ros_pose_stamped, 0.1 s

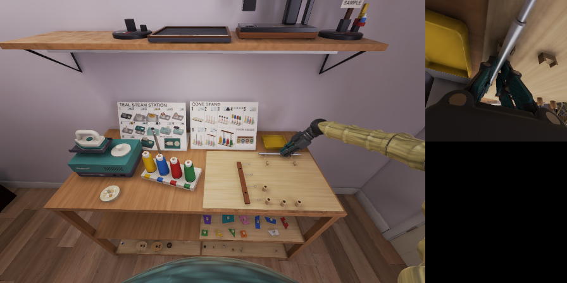R 863 -388 39, -2 54 -84, -100 -4 -1, 12. Base. Camera 135 4 742, 75 5 -66, 6 -100 0
pose: {position: {x: 0.8630, y: -0.3877, z: 0.0392}, orientation: {x: -0.693, y: 0.663, z: 0.202, w: 0.198}}
gripper: {position: 0.0125}
base: {forward: 0.0000, left: 0.0000, turn_left: 0.000}

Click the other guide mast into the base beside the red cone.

pose: {position: {x: 0.8632, y: -0.3864, z: 0.0505}, orientation: {x: -0.693, y: 0.663, z: 0.202, w: 0.198}}
gripper: {position: 0.0000}
base: {forward: 0.0000, left: 0.0001, turn_left: 0.000}
